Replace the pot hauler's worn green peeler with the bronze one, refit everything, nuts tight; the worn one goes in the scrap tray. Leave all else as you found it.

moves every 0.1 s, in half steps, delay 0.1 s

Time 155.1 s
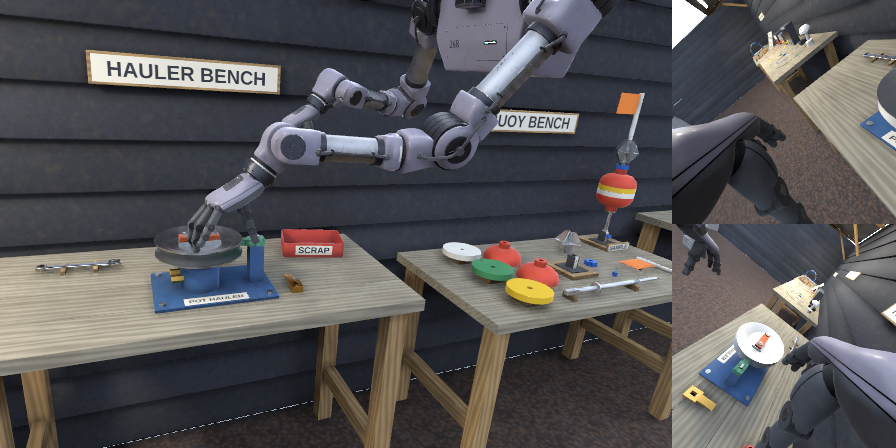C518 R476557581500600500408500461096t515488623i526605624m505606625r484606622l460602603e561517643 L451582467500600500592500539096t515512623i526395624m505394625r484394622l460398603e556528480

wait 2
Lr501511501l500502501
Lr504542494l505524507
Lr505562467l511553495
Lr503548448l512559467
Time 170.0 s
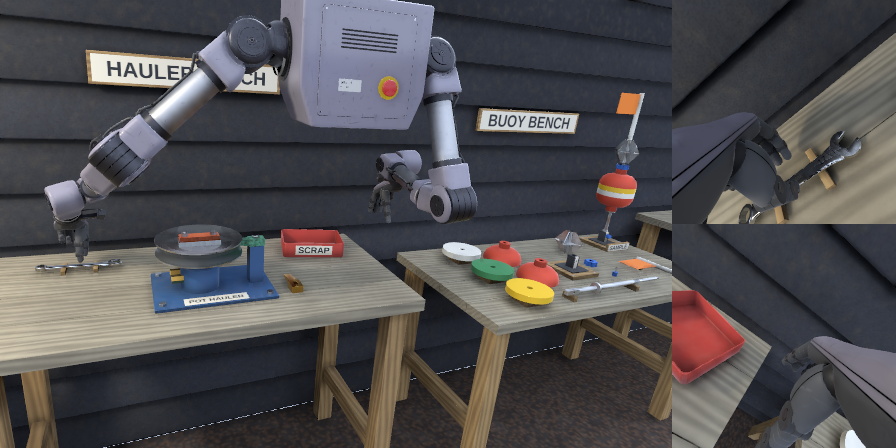C518 R546610625500600500464500593096t515488623i526605624m505606625r484606622l460602603e577570526 L331635556498600500536501407024t516471623i522433624m505432624r489460565l473462559e394549486

Lt499505501i500497501m500498501r500500502l500500501
Lr500500501
L502502496
L502506492
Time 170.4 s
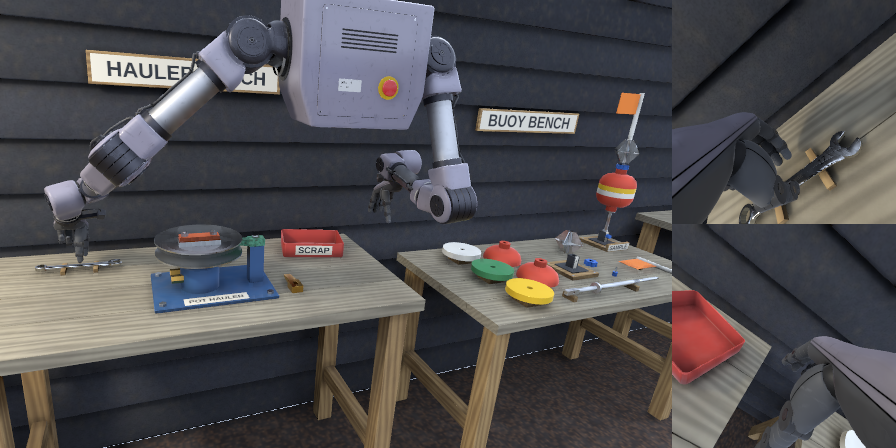C518 R546610625500600500464500593096t515488623i526605624m505606625r484606622l460602603e577570526 L331635556498600500536501407030t515476624i523430625m505430625r489460566l473462560e394549486

L502508492
L501510494
L502512499
L500512500
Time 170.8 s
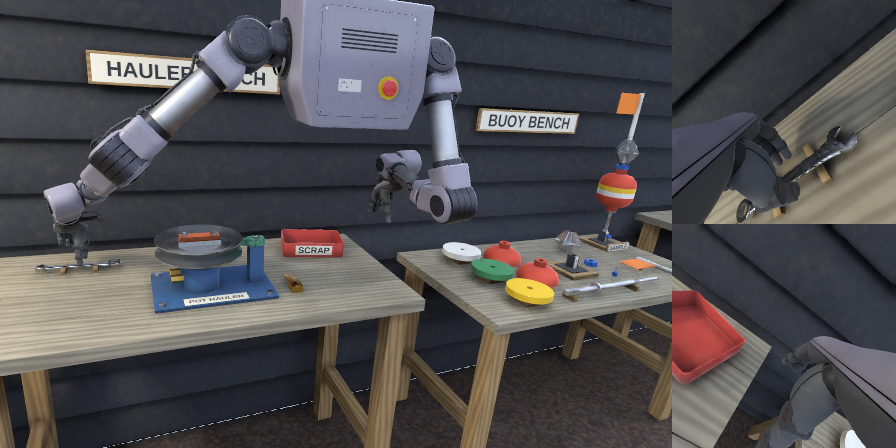C518 R546610625500600500464500593096t515488623i526605624m505606625r484606622l460602603e577570526 L331636554498600500536501407031t515476624i523430625m505430625r489460566l473462560e395550485

L500512500
L500512500
L500512500
L500510500
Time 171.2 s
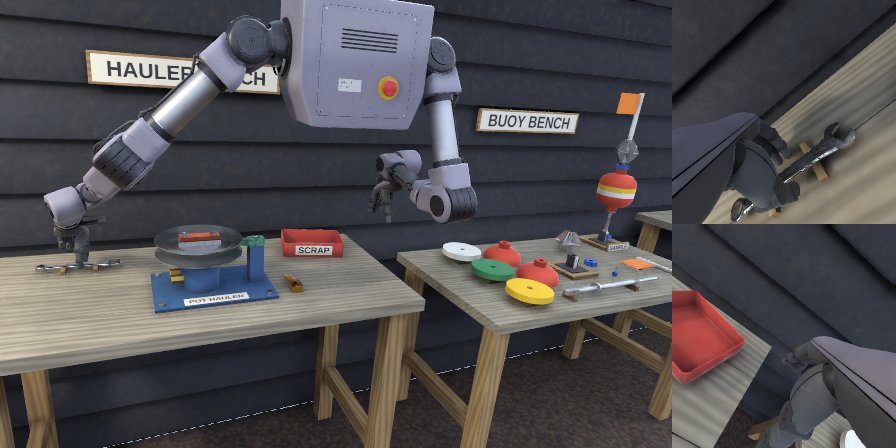C518 R546610625500600500464500593096t515488623i526605624m505606625r484606622l460602603e577570526 L331639554498600500537501407031t515476624i523430625m505430625r489460566l473462560e396551487

L500510500
L500510500
L500508500
L500504500
